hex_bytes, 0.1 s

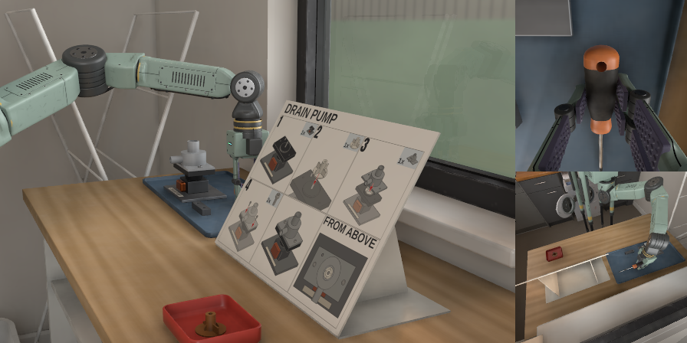R -21 377 1435, 0 100 -1, 91 0 41, 31. Base. Camera 403, 0 22 98, 100 0 0

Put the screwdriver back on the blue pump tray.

8008008007FE7FD80BFFF800800800
